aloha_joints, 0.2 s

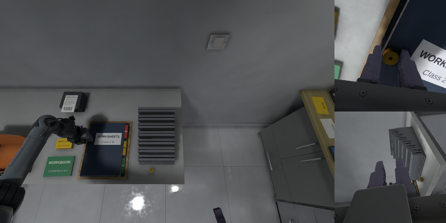R joints -44 35 -57 88 71 43 120, 108 -211 151, 97 25 -3, 0 -10 -99, 20. L joints 23 43 -31 59 -66 -36 -90, 438 450 43, 0 -1 -100, 26 -97 0, 30. Torso joints 618. Base. Head 0 66. Camera 220 0 922, 41 0 -91, 0 -100 0
[0.406, 0.750, -0.548, 1.038, -1.156, -0.620, -1.579, 0.32, -0.764, 0.606, -0.991, 1.537, 1.242, 0.756, 2.101, 0.21, 0.618, 0.000, 0.000, 0.000, 0.001, 1.148]

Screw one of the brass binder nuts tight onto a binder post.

[0.362, 0.711, -0.430, 1.040, -1.170, -0.705, -1.165, 0.32, -0.764, 0.606, -0.991, 1.536, 1.242, 0.756, 2.101, 0.21, 0.618, 0.000, 0.000, 0.000, 0.001, 1.148]
